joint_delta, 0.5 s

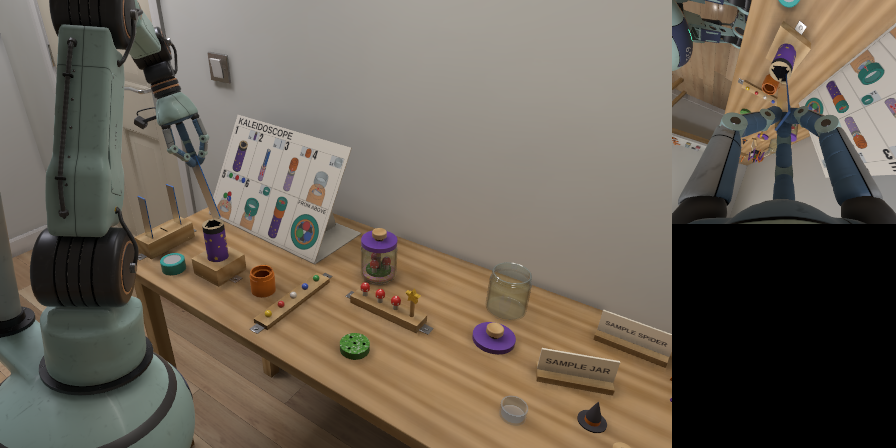R joints -44 17 92 -22 79 49, 361 245 282, 2 -36 -93, 100 3 1, 0, tips 0 -10 146, 5 3 145, -6 3 146. Torso joints 246. Base. Camera -307 -690 745, 68 54 -50, 61 -79 -2

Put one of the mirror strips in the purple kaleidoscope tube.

R501508503496489504507t500514492i481490486m519490487 B500500500
